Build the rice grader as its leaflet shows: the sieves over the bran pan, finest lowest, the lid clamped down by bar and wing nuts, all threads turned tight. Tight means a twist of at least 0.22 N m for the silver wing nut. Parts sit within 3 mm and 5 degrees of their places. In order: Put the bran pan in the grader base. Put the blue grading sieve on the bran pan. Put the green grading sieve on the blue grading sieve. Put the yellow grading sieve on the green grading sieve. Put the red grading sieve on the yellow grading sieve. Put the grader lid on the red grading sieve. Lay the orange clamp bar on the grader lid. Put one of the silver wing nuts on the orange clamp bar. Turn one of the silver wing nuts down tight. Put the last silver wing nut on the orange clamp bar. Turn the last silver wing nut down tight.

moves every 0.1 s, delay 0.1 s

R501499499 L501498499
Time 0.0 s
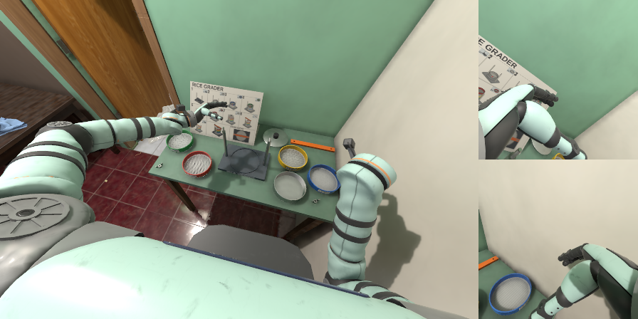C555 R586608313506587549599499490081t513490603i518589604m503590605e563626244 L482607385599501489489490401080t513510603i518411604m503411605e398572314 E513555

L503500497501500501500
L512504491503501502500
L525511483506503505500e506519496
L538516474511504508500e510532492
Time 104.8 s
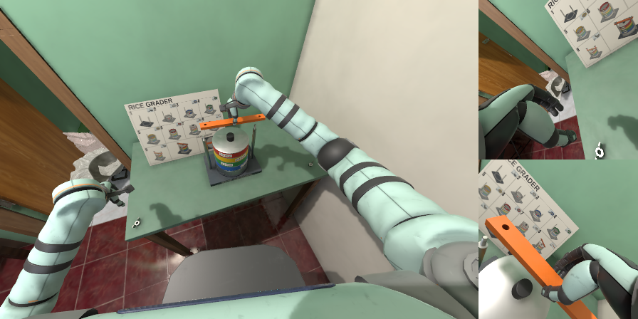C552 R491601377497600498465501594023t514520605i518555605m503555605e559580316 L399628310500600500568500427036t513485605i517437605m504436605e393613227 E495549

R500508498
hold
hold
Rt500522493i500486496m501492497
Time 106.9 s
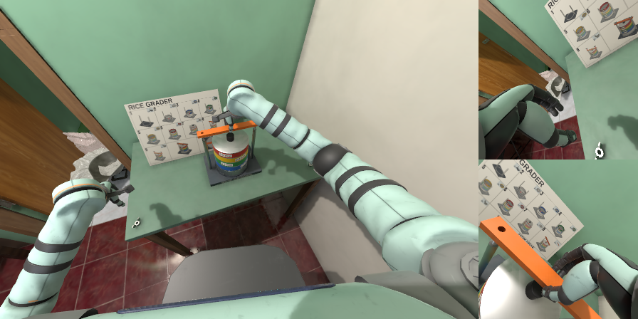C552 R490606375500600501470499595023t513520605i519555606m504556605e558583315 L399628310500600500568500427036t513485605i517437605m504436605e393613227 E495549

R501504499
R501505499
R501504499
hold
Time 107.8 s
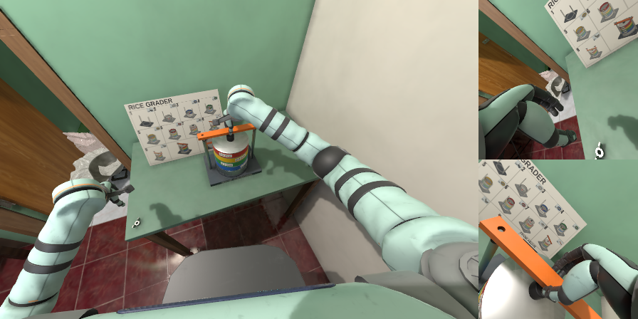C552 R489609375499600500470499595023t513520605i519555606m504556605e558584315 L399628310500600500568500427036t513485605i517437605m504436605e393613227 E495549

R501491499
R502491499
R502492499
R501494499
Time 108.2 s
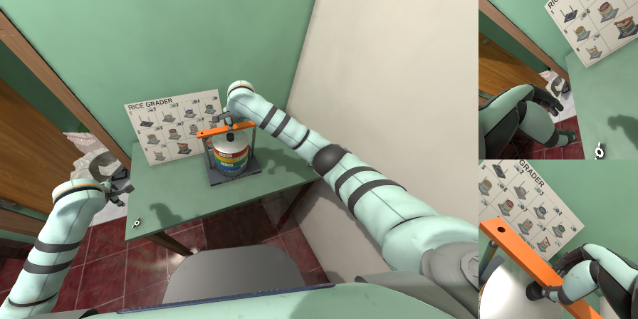C552 R490606375499600501470499595023t513520605i519555606m504556605e558583315 L399628310500600500568500427036t513485605i517437605m504436605e393613227 E495549

hold
hold
hold
R502499498499499500500
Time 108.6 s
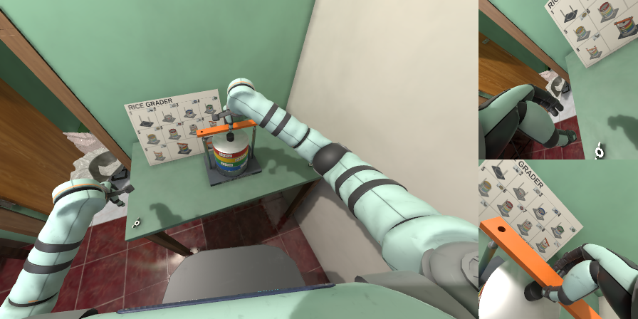C552 R490605375499600500470499595023t513520605i519555606m504556605e558582315 L399628310500600500568500427036t513485605i517437605m504436605e393613227 E495549

R502500498
R502500498499499500500
hold
R501498499
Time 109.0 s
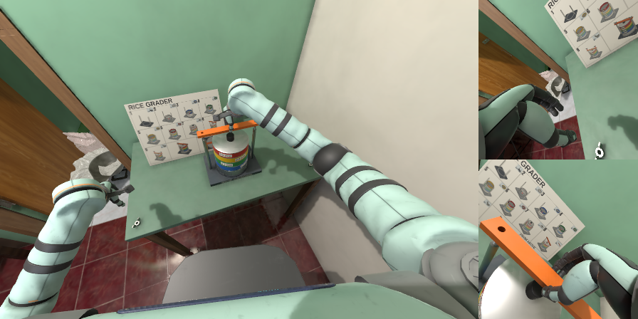C552 R490606375499600499469501595023t513520605i519555606m504556605e558583315 L399628310500600500568500427036t513485605i517437605m504436605e393613227 E495549

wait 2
R501500499
R501501499
R501503499
R501503499
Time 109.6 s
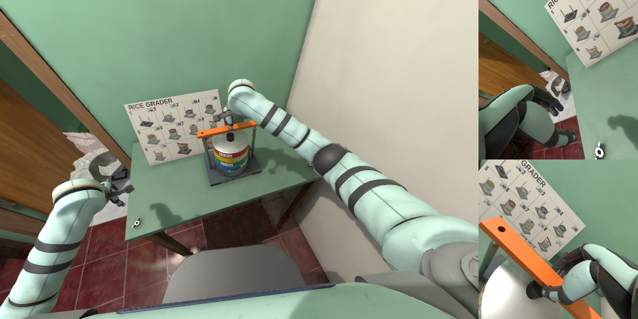C552 R490606375499600499468501595023t513520605i519555606m504556605e558583315 L399628310500600500568500427036t513485605i517437605m504436605e393613227 E495549

R501503499
R501502499
hold
hold
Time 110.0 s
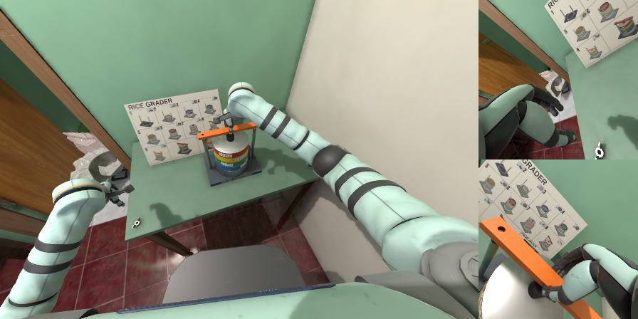C552 R490609375499600499469501595023t513520605i519555606m504556605e558584315 L399628310500600500568500427036t513485605i517437605m504436605e393613227 E495549

hold
R502501499501500500500
R502504499
R501506499
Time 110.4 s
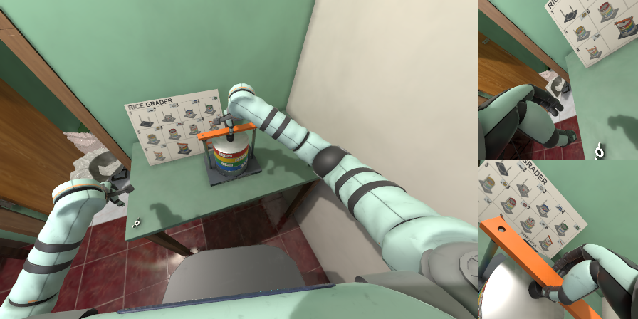C552 R490609375499600500469500595023t513520605i519555606m504556605e559584315 L399628310500600500568500427036t513485605i517437605m504436605e393613227 E495549

R501507499501500500500
R501507499
R501505499501501500500t502517495i499490497m500494498
R502502498t501506499i499496499m500498499
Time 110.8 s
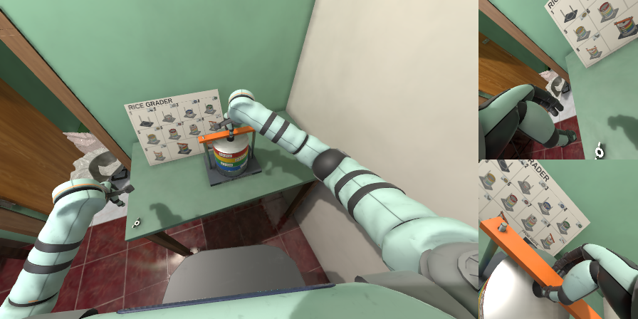C552 R490613375499600501469499595023t513520605i519555606m504556605e559586314 L399628310500600500568500427036t513485605i517437605m504436605e393613227 E495549

Rt500499500i500501500m500501500
R501501499i500501500m500501500
Rt500498500i500502500m500501500
Rt500498500i500502500m500502500
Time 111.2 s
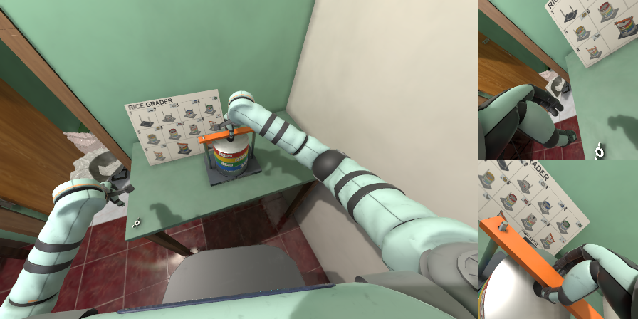C552 R490614375499600501469499595026t513518605i519557606m504557605e559586314 L399628310500600500568500427036t513485605i517437605m504436605e393613227 E495549

Rt500495500i500507500m500506500
Rt500491499i500509499m500509500
Rt500494500m500507500
Rt500497500i499504500
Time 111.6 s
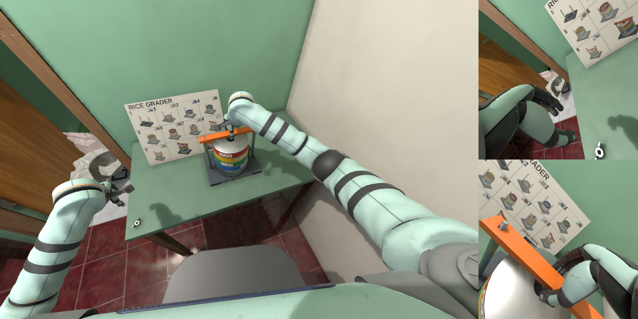C552 R490614375499600501469499595039t513512604i519564605m504564605e559586313 L399628310500600500568500427036t513485605i517437605m504436605e393613227 E495549

hold
Rt500501500
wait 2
Lt500501500i500499501m500501500
Lt500506501i499492502m500508497
Lt500515501i498483501m500521483
Lt500522499i496479498m501526466
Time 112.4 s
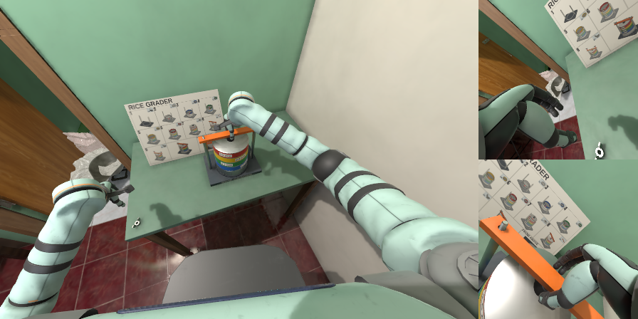C552 R490614375499600501469499595043t513512604i518567606m504566605e559586313 L399628310500600500568500427039t513488605i517432607m504441603e393613227 E495549

Lt500520498i496482497m502519466
Lm501508477
Lm500500489
Lm500500494
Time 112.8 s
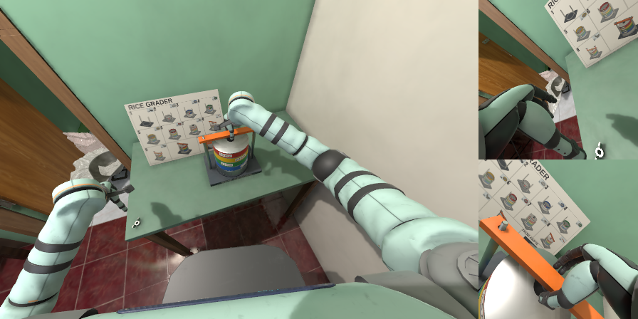C552 R490614375499600501469499595043t513512604i518567606m504566605e559586313 L399628310500600500568500427059t513509604i513411604m505464567e393613227 E495549

hold
R501495499 L501497498t500491501i500505501
R502488499 L500494496t500485501i500511501
R507481496500499500500t500502500i500499500 L500502493t500485501i500512501
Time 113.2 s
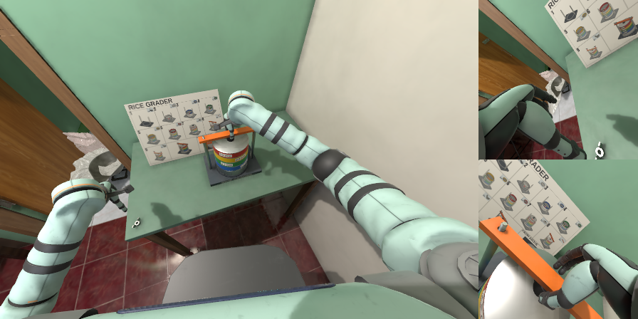C552 R490613375499600501469499595043t513512604i518567606m504566605e559586314 L399628310500600500568500427055t513506604i513414605m505464563e393613227 E495549

R517478491500498501500t500507499i500495499m500498499e519494502 L499519490t500488500i500513500
R529481486499497502500t500502500i500497500m500498500 L499533487500499500500t500488500i500513500
R540488483499496503500t500505500i500496500m500498500 L500540485t500494500i500513500
R547495484499496503500t500512498i500492499m500495500 L500541487t500495500i500506500e501495478
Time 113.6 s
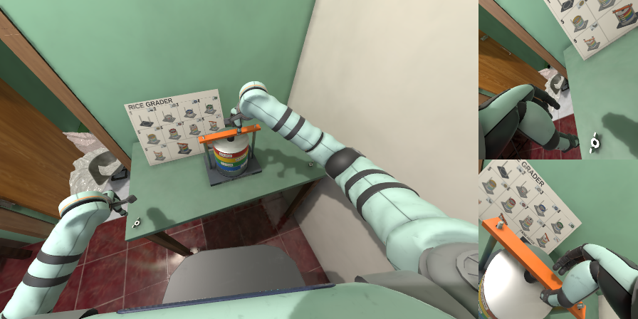C552 R499605371497600500466499594036t513515604i518563605m504565605e567585314 L398638305501600499569499427030t513490605i513430605m505464563e393612220 E495549

R549502489t499500500i500501500m500499500 L500539490501499501500t500497500i500504500e500496485
R548508495499499500500i500502500 L500532494
R547514501 L500522497500500500500t500501500i500500501
R544519507500501499500 L500513498t500497500i500505500m500500499
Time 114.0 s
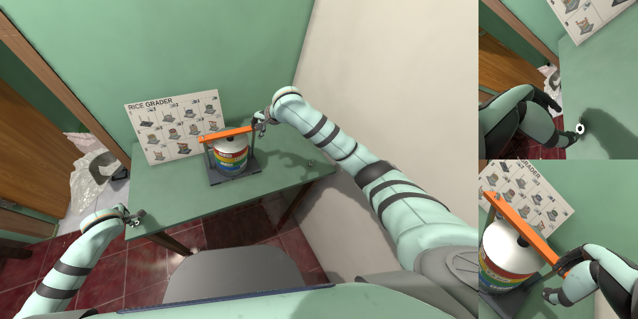C552 R519607367495600500463498593033t512518604i518562605m504563605e585588307 L397654302500600500569500428024t513486605i513436605m505464563e393611213 E495549

R539523511500503498500i500501500 Lt500499500i500501500
R534525514500504497500 Lt500494499i500506499
R529525515501504497500 Lt500499500i500499500
R522521512501503498500
